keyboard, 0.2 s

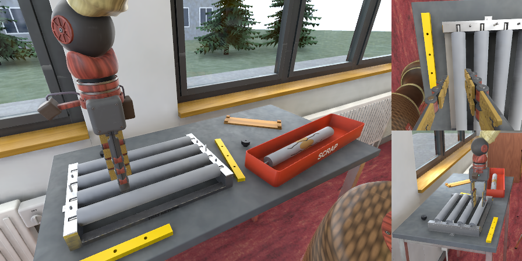R -164 280 347, 0 100 2, -45 -2 89, 34. Camera 1254, -1 46 89, 100 3 0

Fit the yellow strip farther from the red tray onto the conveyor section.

> a1 f13 s48
